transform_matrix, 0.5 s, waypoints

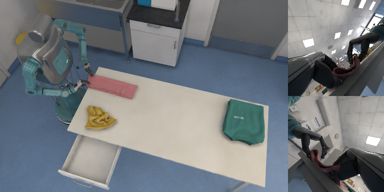R 336 -20 844, 64 58 -50, 37 34 87, 1, tips 15 35 126, 21 52 126, 5 51 127. L 331 68 845, 67 -55 -50, -38 32 -87, 21, tips 15 -28 125, 21 -63 126, 4 -65 126. Base. Camera 1263 -1057 2678, -18 49 -85, 95 30 -3
right matrix: -0.675 0.369 0.639 0.336 0.738 0.337 0.585 -0.020 0.000 0.866 -0.500 0.844; gripper: 0.001; thumb: 0.015 0.035 0.126; index: 0.021 0.052 0.126; middle: 0.005 0.051 0.127
left matrix: -0.639 -0.382 0.667 0.331 -0.769 0.320 -0.553 0.068 -0.002 -0.867 -0.499 0.845; gripper: 0.021; thumb: 0.015 -0.028 0.125; index: 0.021 -0.063 0.126; middle: 0.004 -0.065 0.126
base: 0.000 0.000 0.000

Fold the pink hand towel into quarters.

right matrix: -0.686 0.363 0.630 0.336 0.727 0.342 0.595 -0.020 0.000 0.867 -0.499 0.843; gripper: 0.000; thumb: 0.020 0.076 0.106; index: 0.019 0.028 0.113; middle: 0.005 0.035 0.118
left matrix: -0.639 -0.383 0.667 0.329 -0.769 0.320 -0.554 0.071 -0.002 -0.867 -0.499 0.841; gripper: 0.000; thumb: 0.015 -0.038 0.125; index: 0.021 -0.049 0.126; middle: 0.004 -0.054 0.126
base: 0.000 0.000 0.001
